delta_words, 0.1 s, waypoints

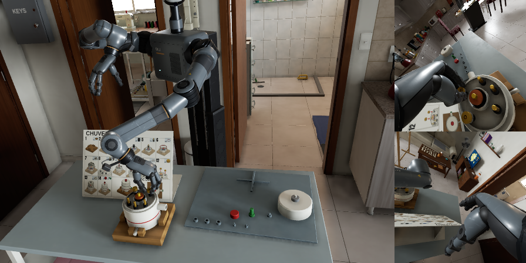R -411 427 1218, 0 100 0, -67 0 -75, 96, tips 17 -13 122, 29 106 123, 6 107 125, -18 107 121. L -245 718 893, 0 100 0, -99 0 10, 12, tips 17 -33 124, 25 -61 125, 6 -64 125, -13 -40 66. Camera 1717, -4 48 88, 100 8 0

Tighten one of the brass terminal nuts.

R right 1 tipaway 0 L right 1 cw 9 close 12t501494498i500502498m500505498r500500499
